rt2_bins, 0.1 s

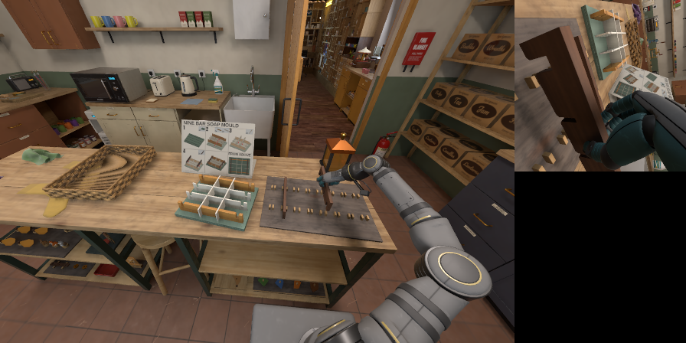R 593 -88 133, 49 -3 -87, 7 100 0, 7, tips 14 30 103, 19 50 103, 4 50 102. Base. Head 5 39. Camera 25 165 645, 78 6 -63, 8 -100 0

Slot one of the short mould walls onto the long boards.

0 126 143 128 126 128 126 255 128 128 128 128 128 128 128 128 128 128 128 128 128 128
